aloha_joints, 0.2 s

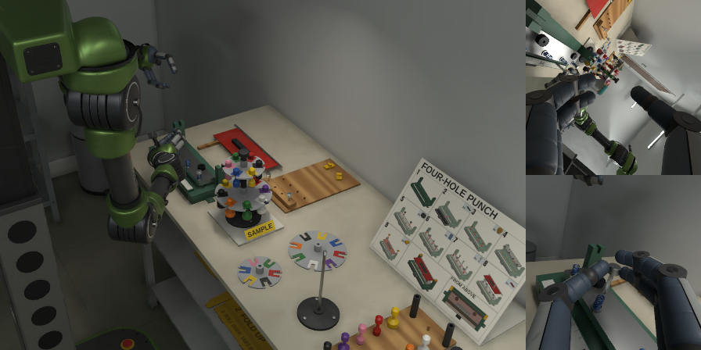R joints -50 4 79 71 -35 -9, 448 293 938, 68 73 1, 65 -61 45, 8, tips 0 -13 145, 12 11 145, -12 13 147. L joints 53 29 62 107 -105 126, 518 456 1058, 27 -91 -31, 57 -11 81, 40, tips 0 29 146, 12 -28 146, -12 -28 147. Torso joints 675. Base. Camera -256 -1315 2038, 45 68 -58, 84 -53 2
[0.925, 0.502, 1.077, 1.869, -1.839, 2.196, 0.32, 0.000, 0.029, 0.146, 0.012, -0.028, 0.146, -0.012, -0.028, 0.147, -0.864, 0.076, 1.379, 1.232, -0.612, -0.160, 0.06, 0.000, -0.013, 0.145, 0.012, 0.011, 0.145, -0.012, 0.013, 0.147, 0.675, 0.000, 0.000, 0.000]

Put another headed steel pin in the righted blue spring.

[0.924, 0.500, 1.078, 1.869, -1.837, 2.199, 0.31, 0.000, 0.029, 0.146, 0.012, -0.027, 0.147, -0.012, -0.028, 0.147, -0.878, 0.079, 1.355, 1.325, -0.566, -0.184, 0.00, 0.000, -0.010, 0.144, 0.012, 0.010, 0.145, -0.012, 0.009, 0.146, 0.675, 0.000, 0.000, 0.000]
